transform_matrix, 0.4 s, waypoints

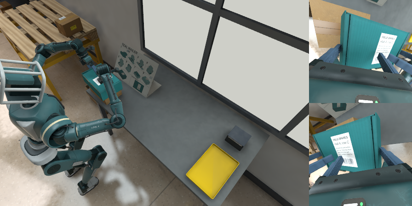R 457 -88 288, 17 37 -91, -1 -92 -38, 110. L 471 72 286, 10 -39 -91, -11 -92 38, 110. Base. Camera 36 -957 1234, 44 43 -79, 70 -72 -1
right matrix: 0.986 -0.009 0.166 0.457 -0.071 -0.925 0.374 -0.088 0.150 -0.381 -0.912 0.288; gripper: 0.110
left matrix: 0.990 -0.106 0.095 0.471 -0.060 -0.918 -0.393 0.072 0.129 0.383 -0.915 0.286; gripper: 0.110
base: 0.000 0.000 0.000

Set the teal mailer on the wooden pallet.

right matrix: 0.986 0.005 0.166 0.456 -0.065 -0.908 0.413 -0.080 0.153 -0.418 -0.896 0.289
left matrix: 0.989 -0.116 0.091 0.468 -0.066 -0.901 -0.429 0.063 0.132 0.418 -0.899 0.287
base: -0.009 0.071 0.001
